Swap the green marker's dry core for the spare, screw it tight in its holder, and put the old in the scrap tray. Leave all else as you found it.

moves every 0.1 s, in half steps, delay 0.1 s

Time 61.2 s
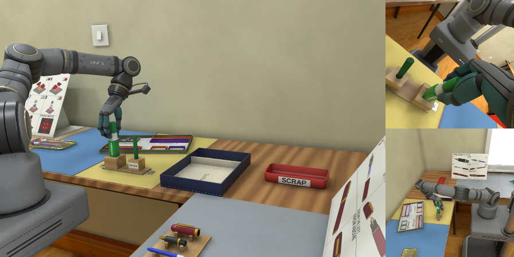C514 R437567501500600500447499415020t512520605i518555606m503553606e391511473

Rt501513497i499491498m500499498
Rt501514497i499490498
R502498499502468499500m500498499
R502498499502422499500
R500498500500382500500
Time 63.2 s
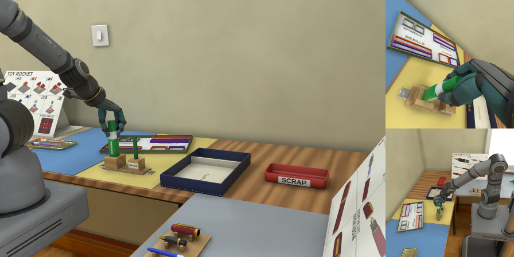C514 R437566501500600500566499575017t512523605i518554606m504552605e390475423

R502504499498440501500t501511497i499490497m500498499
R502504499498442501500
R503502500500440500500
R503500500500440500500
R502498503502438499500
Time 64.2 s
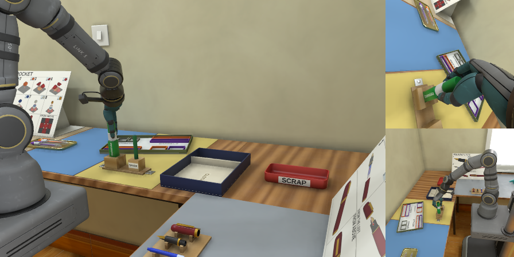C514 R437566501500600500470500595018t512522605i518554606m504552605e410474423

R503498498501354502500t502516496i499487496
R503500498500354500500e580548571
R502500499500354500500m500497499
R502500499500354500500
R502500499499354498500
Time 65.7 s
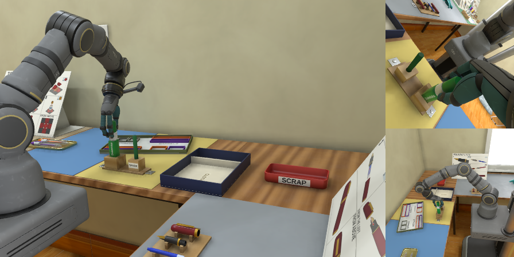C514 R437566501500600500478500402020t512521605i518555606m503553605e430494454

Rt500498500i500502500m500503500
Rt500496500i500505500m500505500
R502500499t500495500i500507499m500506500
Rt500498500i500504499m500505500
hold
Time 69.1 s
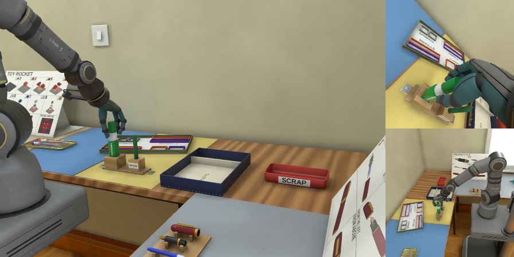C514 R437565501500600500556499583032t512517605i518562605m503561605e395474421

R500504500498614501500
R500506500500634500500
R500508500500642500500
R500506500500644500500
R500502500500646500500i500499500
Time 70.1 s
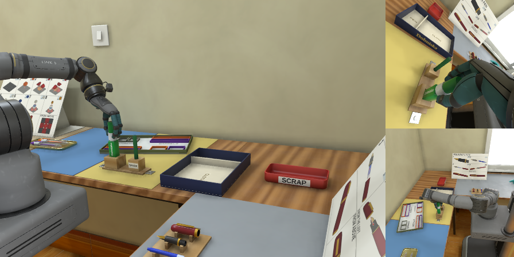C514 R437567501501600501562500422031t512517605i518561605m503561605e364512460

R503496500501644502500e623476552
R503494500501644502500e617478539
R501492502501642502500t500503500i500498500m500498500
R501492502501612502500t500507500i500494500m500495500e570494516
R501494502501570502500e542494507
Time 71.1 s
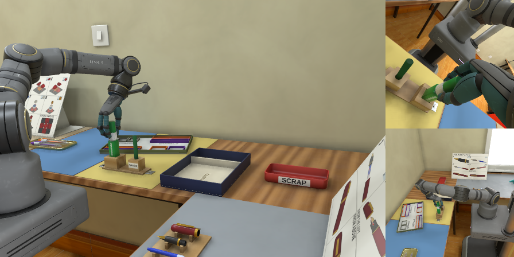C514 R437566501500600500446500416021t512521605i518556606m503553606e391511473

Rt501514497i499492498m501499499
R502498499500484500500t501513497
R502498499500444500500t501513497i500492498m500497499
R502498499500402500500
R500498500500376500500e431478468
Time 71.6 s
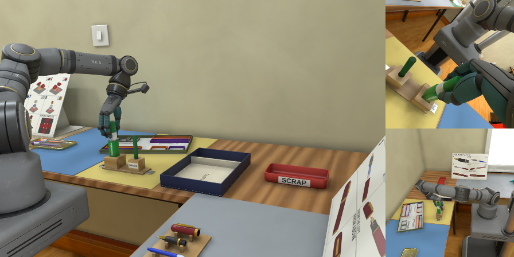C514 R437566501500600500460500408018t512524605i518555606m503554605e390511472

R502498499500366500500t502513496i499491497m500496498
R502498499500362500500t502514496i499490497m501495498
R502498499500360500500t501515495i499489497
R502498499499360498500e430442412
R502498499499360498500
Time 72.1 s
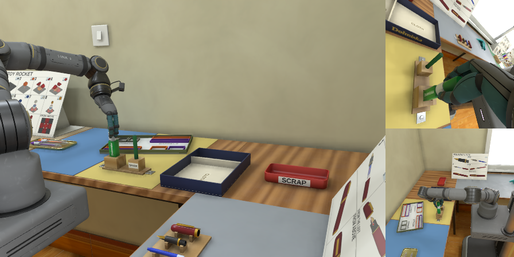C514 R437566501499600501551501414017t513524605i518555606m504553605e375505463

R502498499499360498500
R503498500499360498500
R501498502502362499500
R501498502502362499500
R500498500500362500500
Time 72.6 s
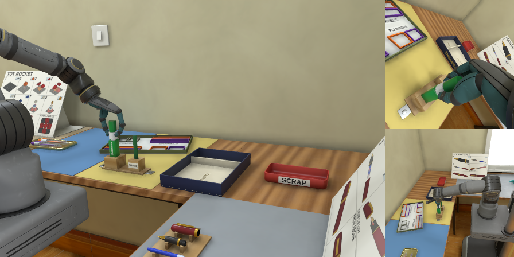C514 R437566501500600500600500494017t513524605i518555606m504553605e368491443

R500500500500368500500
R500502500500384500500
R500504500500400500500
R500504500500412500500
R500504500500422500500
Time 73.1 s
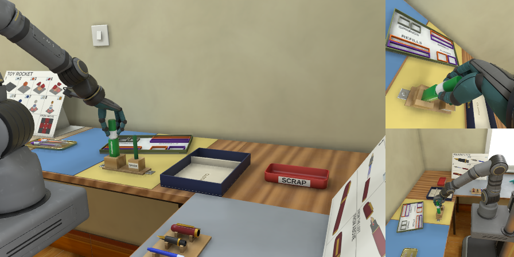C514 R437565501500600500570500572017t513524605i518555606m504553605e388476424

R502506499498430501500
R503506498498436501500
R503504498500438500500
R503500500500430500500
R501498502502414499500
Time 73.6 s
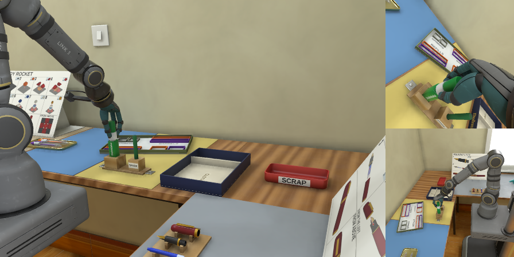C514 R437566500500600499528501596017t513524605i518555606m504553605e403473418

R502496503502396499500
R502496503503380500500
R502496503503368500500
R501498502501364502500
R502498499500362500500
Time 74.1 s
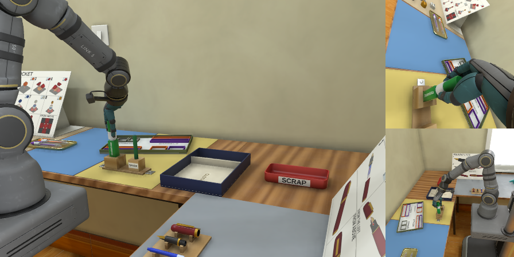C514 R437566501500600500453500588017t513524605i518555606m504553605e412475426

R502498499500362500500e578544567
R502500499500362500500
R502500499500362500500
R502500499500362500500
R502498499499362498500
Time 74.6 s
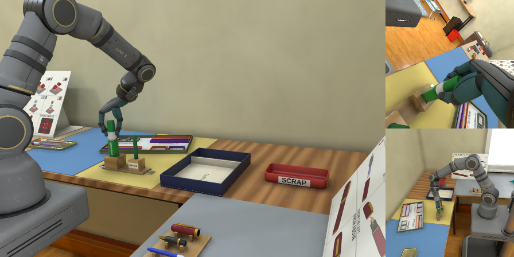C514 R437566501500600501400500509017t513524605i518555606m504553605e426483440

R503498500499362498500
R503498500499362498500
R500498500499366498500
R500498500499380498500
R500500500499394498500
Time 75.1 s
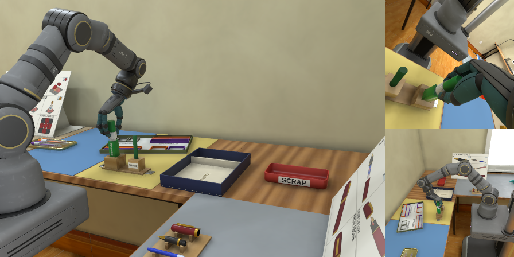C514 R437566501499600501436500423017t512524605i518555606m504553605e430492452

R500498500499408498500e514510502
R500484500499436498500e526508491
R501466502e526502484
R501456502
R501456502
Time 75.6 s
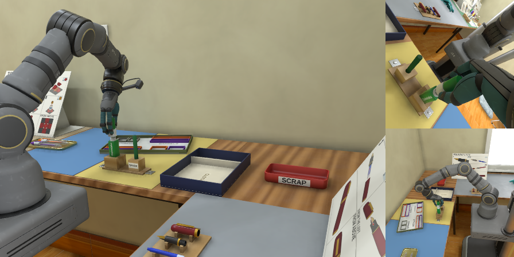C514 R437563501500600500481500402017t512524605i518555606m504553605e431494453

R502468499
hold
hold
hold
hold
R480500510500530500500
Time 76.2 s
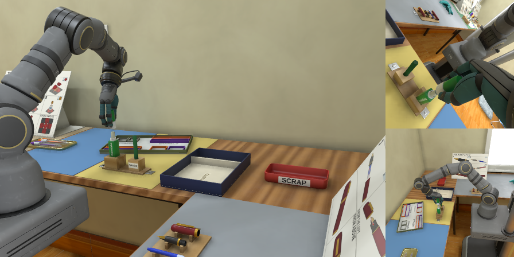C514 R437558501500600500481500402017t512524605i518555606m504553605e431493452

R455500520500560500500
R429500528501592502500
R418500534501608502500
R412498536501620502500
R409498538500624500500
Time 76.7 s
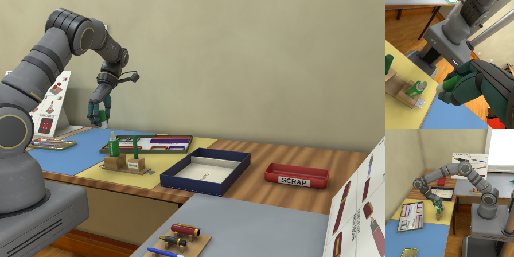C514 R428558504500600500443500418017t512524605i518555606m504553605e430493452

R406502537501626502500
R408512536501622502500
R422544531501606502500
R441580525500586503500
R464614516501554502500
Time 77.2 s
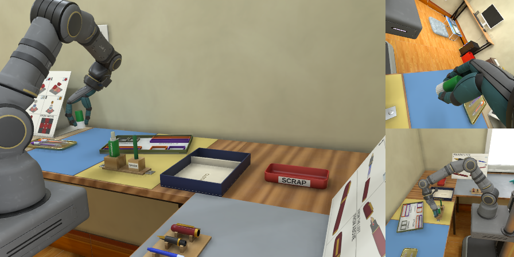C514 R409560512501600500401501488017t512524605i518555606m504553605e426486445

R483630507501528502500
R494622502
R500604500
R502574499t502515496i499489496m500495498
R502548499t502511497i499492497m500496498
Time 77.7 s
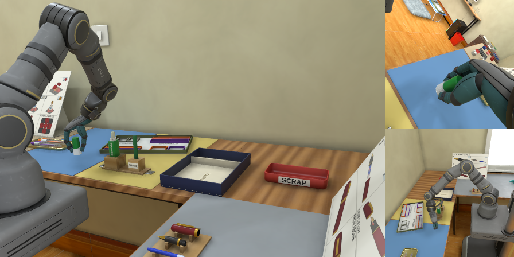C514 R404583514500600500401500511017t512524605i518555606m504553605e430491450

R502524499t501504499i500497499m500499499
Rt500499500i500501500m500501500
R502502499500498500500i500501501m500502501
Rt500499500i500502500m500502500
Rt500498500i500502500m500503500
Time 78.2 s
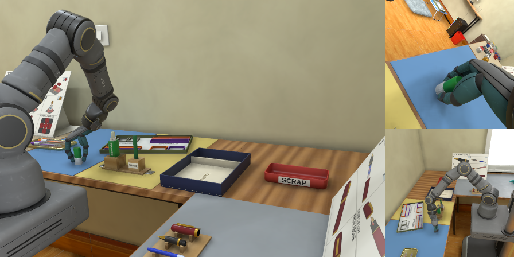C514 R404590514500600500401500511021t512522605i519556606m503555605e431494453

Rt500495500i500506500m500506500
Rt500492500i500508500m500509500
Ri499506500m500507500
hold
Rt501499500
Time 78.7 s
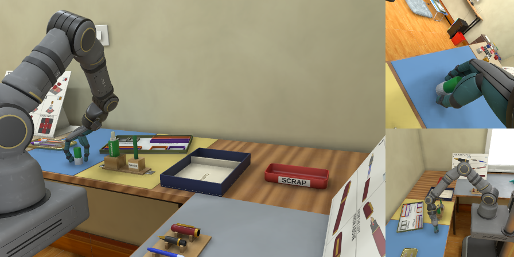C514 R404590514500600500401500511036t512515605i518564606m503563605e431494453

R500482500
R500452500
R500416500500508500500t500506500i500493500m500495500
R500388500500524500500
R506374498500548500500t500505500m500495500
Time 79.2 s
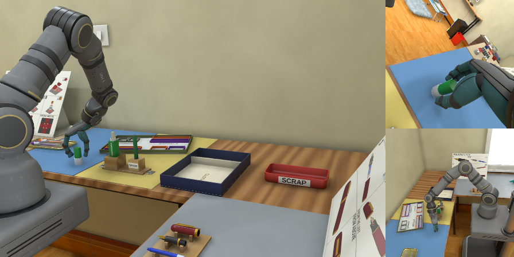C514 R404584514500600500401500511036t513515605i518563606m503564605e430491450

R517374493500574500500t500504499i500496499m500499500
R537394483500594500500t500501500i500500499m500498500
R562426473501608502500
R586460466501614502500i500501500
R604484460501618502500
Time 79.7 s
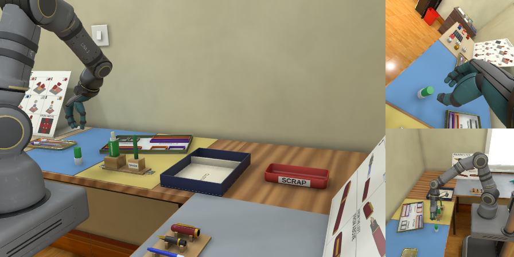C514 R409561512501600500419500558025t513520605i518558605m503558605e416477432

R612496457500618500500
R612498454500618500500
R599506459500604500500
R578518469500580500500
R550534481500552500500t500506500i500496500m500495500
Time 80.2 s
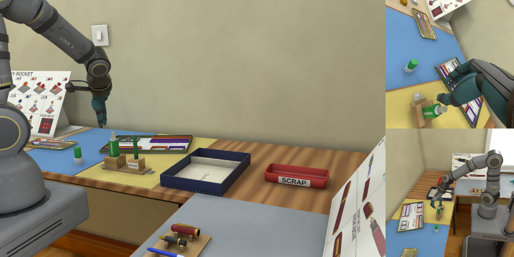C514 R430559503500600501488499599025t513520605i518558605m503558605e402473419

R527544490
R512540496499510498500t500506500i500496500m500495500
Rt500506500i500496500m500495500
Rt500505500i500496500m500495500
R498502501500498500500t500506500i500495500m500495500
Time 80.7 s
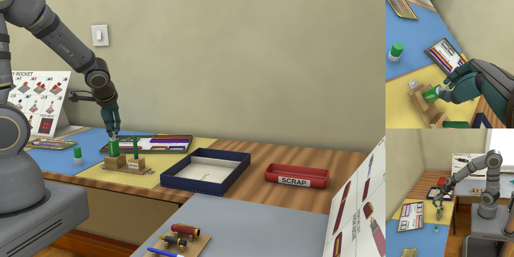C514 R437566501500600500511500599013t513527605i518553605m503552605e404473420

Rt500506500i500495500m500495500
Rt500501499i500497500
Rt500505498i500498499m500499499
Rt500508497i500498498
Rt500509498i500497499m500498499
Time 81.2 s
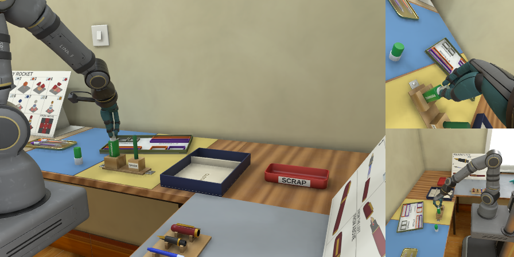C514 R437566501500600501511499599006t513530605i518549606m503547606e404473420

R503500500
R503496500t500506498m500496499
R503478500
R501456502
R500434500
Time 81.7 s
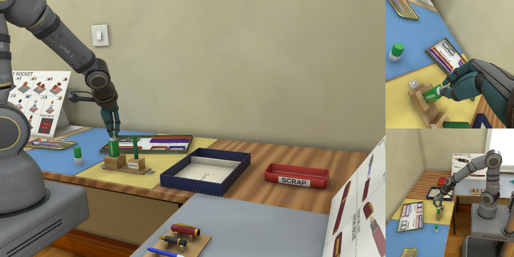C514 R437565501500600500511500599004t513531605i518549606m503548606e404473420

R500422500
R502418499
R503418500
R503424500
R502434499
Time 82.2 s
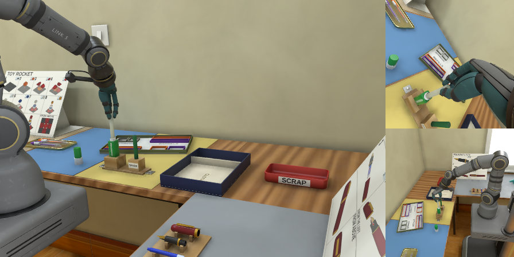C514 R437550501500600501511499599004t513531605i518549605m503548606e396474415

R502456499
hold
hold
R501498502
hold
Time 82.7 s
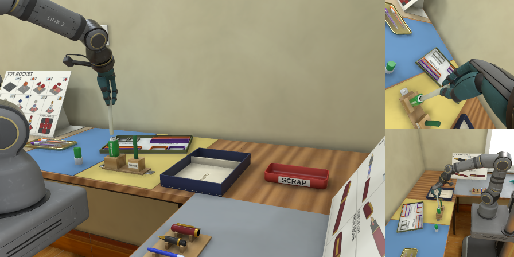C514 R437542501500600501511499599004t513531605i518549605m503548606e393474413

hold
R533498491501502494500
R565496481501506492500
R607500468502510486500
R630506461503514483500
R646514457504514482500
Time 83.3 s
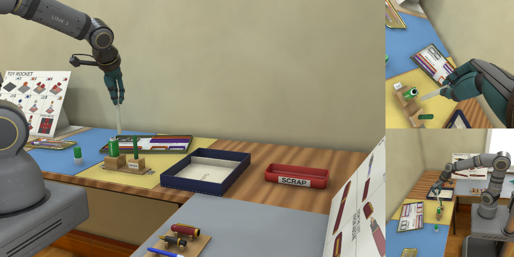C514 R445541498504600501513498599004t513531605i518549605m503548606e394474414

R651516453503514480500
R654518454502514482500
R654520451502514482500
R656520453502514482500
R656520453502514482500
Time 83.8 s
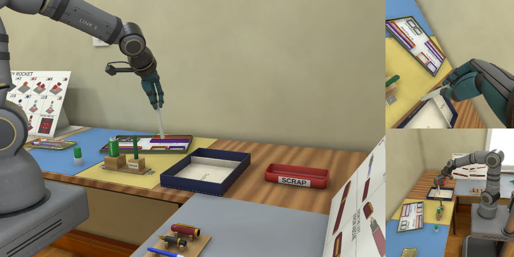C514 R476544489516599502522494597004t513531605i518549605m503548606e406473418

R654520454500514480500
R654520454500514480500
R654520454500514480500e591530506
R654520454500514480500i499496499m501496498
R654520454502514482500
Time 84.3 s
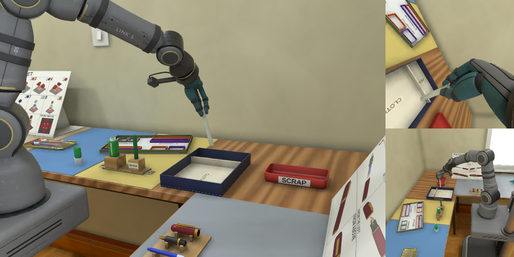C514 R508548480529596501530490595004t513531605i518549605m503548606e423477422

R652520455500512480500
R651522456500512480500
R647526459499512481500
R641532460500512483500
R634536461500512483500
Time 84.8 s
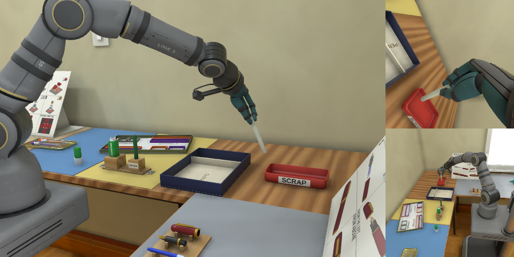C514 R540553470541591497537486592004t513531605i517549606m504548606e443488422

R618534465500510486500
R596528473501508487500
R561518486
hold
hold
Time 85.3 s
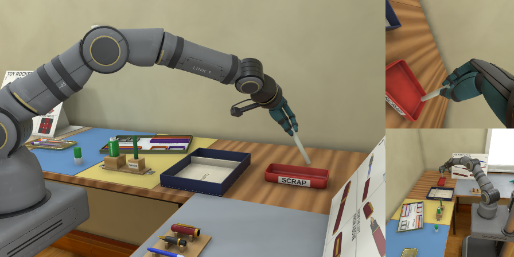C514 R563559463548587494542483589004t513531605i517549606m504548606e457504423

hold
hold
hold
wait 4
R501520502
R504540502
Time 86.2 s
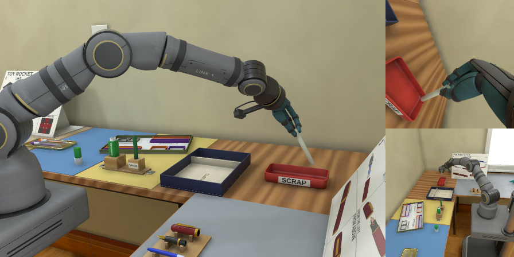C514 R564560463549587494542482589004t513531605i517549606m504548606e458505423

R505558504
R502562503500502500500
R487556507
R473548510
R466540517
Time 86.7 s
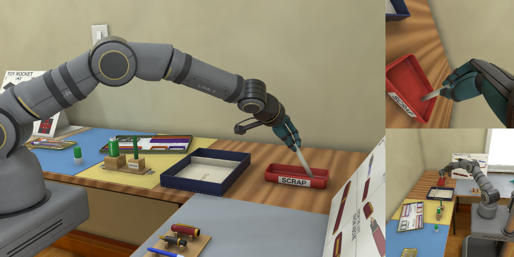C514 R564571464549587494542482589004t513531605i517549606m504547606e460509422

R464540521
R467542523
R472546523
R476546522
R483544517t500505499i500497499m500497499
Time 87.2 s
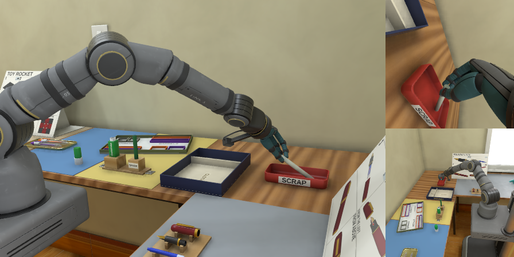C514 R557580468549587494542482589005t513530605i517549606m504547605e460507419

R489532513t500502500i500499500m500499500
R495518506500498500500t500500499i500501500m500501500
Rt500500499i500501500m500502500
Rt500499499i500502499m500503500
Rt500498500i500502500m500503500
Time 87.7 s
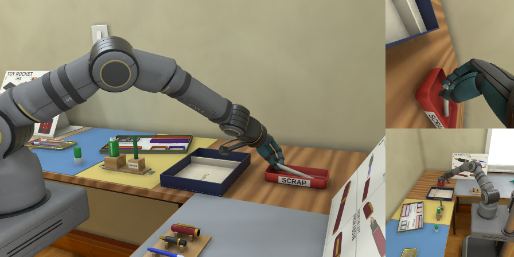C514 R555585470549587494542482589009t513528605i518550606m503549605e461510417

Rt500495500i500505500m500506500
Rt500493500i500507500m500508500
Rm500506500
Ri500503500
hold
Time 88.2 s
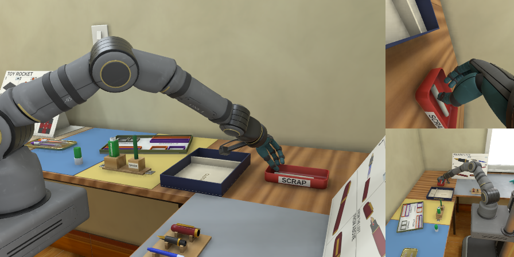C514 R555585470549587494542482589023t513522605i518558605m503557605e461510417

R500494500
R500470500
R496440501500498503500
R477410506500494510500
R455394510501488519500
R427396515501484526500
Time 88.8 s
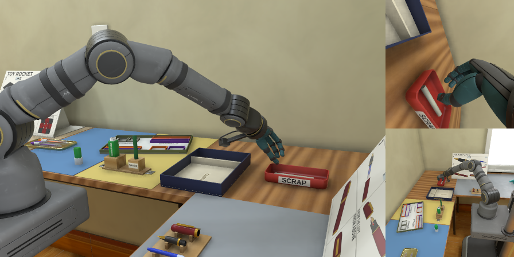C514 R554577470548588495541483590024t513521604i518558606m503558605e459505420

R405410519501482529500
R385434525500482527500
R373458529500484524500
R364478533500486520500
R360492534500486520500
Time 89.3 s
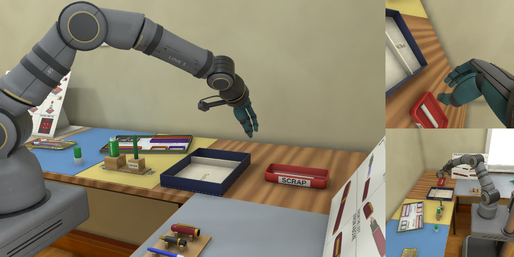C514 R535561474533594500533488594024t513521604i518558606m503558605e446490423

R360498534498486518500
R360500534498486518500
R360500534498488518500
R360500534498488518500
R358502532497488517500
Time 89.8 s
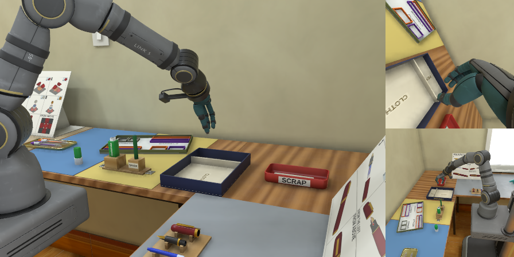C514 R506559481521598502525492597024t513521604i518558606m503558605e431480421

R360502534497488517500
R360502534496488518500
R361500533496488518500
R361500533496488518500
R367502531497488517500
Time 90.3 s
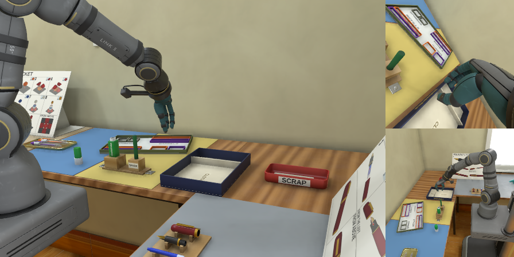C514 R477559488509600502518497598024t513521604i518558606m503558605e416475421

R391512526498490514500
R421526520498494511500t500504500i500496500m500497500
R455538510t500506500i500494500m500495500
R479544505i500494500m500495500
R494534502498498501500t500505500i500493500m500495500
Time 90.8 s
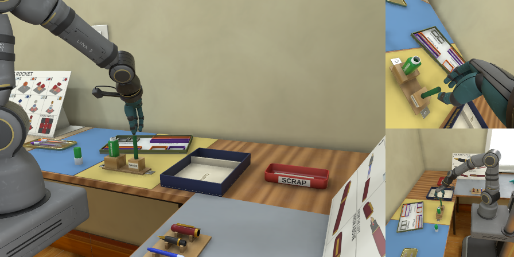C514 R455563493501600500512500599019t513524605i518555606m503555605e408474420

Rt500504500i500493500m500495500
R501506502500496500500t500504500i500493500m500495500
Rt500504500i500493499m500495500
Rt499500500
Rt500505498m500499499
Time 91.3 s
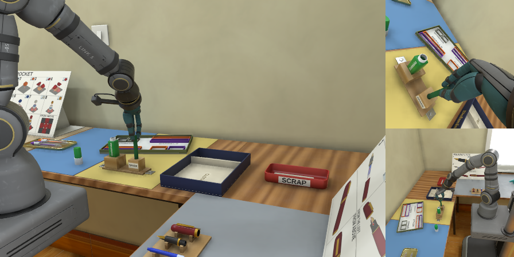C514 R454567493500600500511500599006t513529605i518546606m503548606e411474421

Rt500507498
Rt501509498i500497499m500498499
Rt501507498
Ri499496499m500496499
Rm501495498
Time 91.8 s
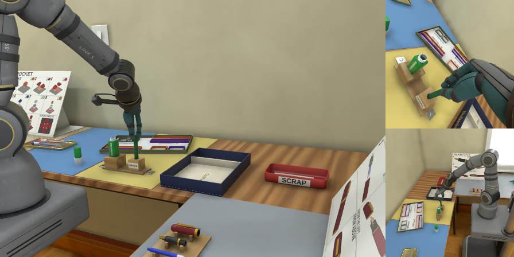C514 R455567493500600500510500599003t513531604i518544606m503549606e411474421

hold
R502500499
hold
hold
R503500500
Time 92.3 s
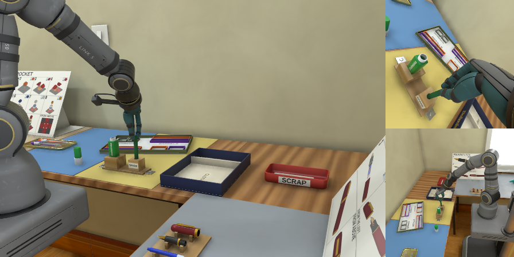C514 R455567493500600500510500599003t513530604i517543606m504548606e411474421

hold
hold
hold
R500474500
R500448500t499504499i500499499m500497498
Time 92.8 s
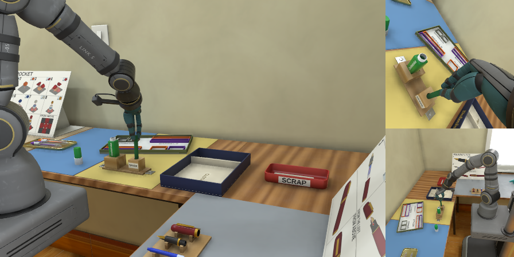C514 R455567493500600500510500599003t513530604i517543606m504548606e411474421

R500422500
R498410501
R487400507t500505499m500497499
R470398514
R450422523
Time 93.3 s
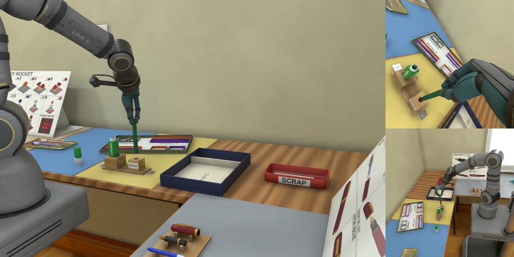C514 R454553493500600500510500599003t513530605i518544605m503548605e403473418

R439454529t500505498i500498499
R451482525t500506498m500496498
Ri500497499
hold
hold
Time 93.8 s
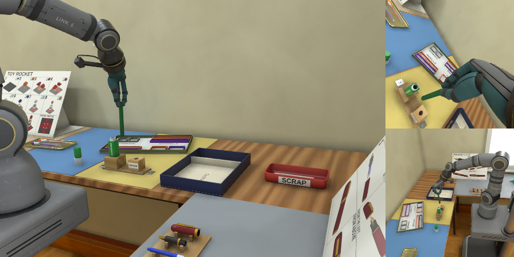C514 R445542497500600500510500599003t513531604i518544605m503548605e395474415

hold
R483502510
R464502518
R453504524
R456504521
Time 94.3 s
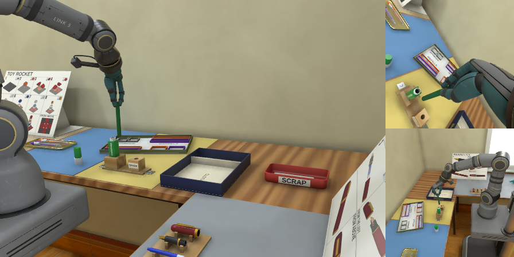C514 R441543499500600500510500599003t513531604i518543605m503548605e394474415

R472506515
R486508508
R497510502
R501510502
R501512502
